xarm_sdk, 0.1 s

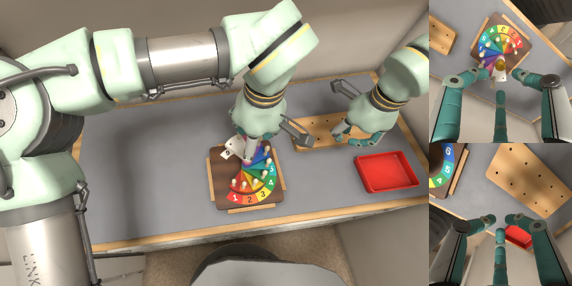R 512 -214 169, 0 0 -100, 26 -97 0, 18, tips 0 -17 147, 15 9 147, -15 8 146. L 455 31 259, -1 0 -100, -97 23 0, 44, tips 0 30 146, 26 -16 147, -26 -15 146. Base. Camera 241 81 683, 43 7 -90, 5 -100 -5
right.set_servo_cartesian([512.1, -213.8, 169.1, -179.8, 0.0, 14.8])
right.set_gripper_position(110)
right.move_thumb(0.0, -17.2, 146.9)
right.move_index(14.9, 8.6, 146.5)
right.move_middle(-15.0, 8.5, 146.2)
left.set_servo_cartesian([455.0, 31.0, 259.4, 179.7, -0.1, -103.5])
left.set_gripper_position(262)
left.move_thumb(0.0, 29.7, 146.1)
left.move_index(25.7, -15.6, 146.8)
left.move_middle(-26.1, -14.8, 146.4)
base.move(0.0, 0.0, 0.0)

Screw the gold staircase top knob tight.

right.set_servo_cartesian([512.3, -213.8, 169.0, -179.9, 0.0, 14.8])
right.set_gripper_position(112)
right.move_thumb(0.0, -16.7, 146.1)
right.move_index(14.6, 8.1, 146.3)
right.move_middle(-15.2, 8.4, 146.1)
left.set_servo_cartesian([455.1, 30.7, 280.1, 179.6, -0.1, -103.5])
left.set_gripper_position(265)
left.move_thumb(0.0, 29.8, 146.1)
left.move_index(25.6, -15.4, 146.9)
left.move_middle(-26.1, -15.0, 146.4)
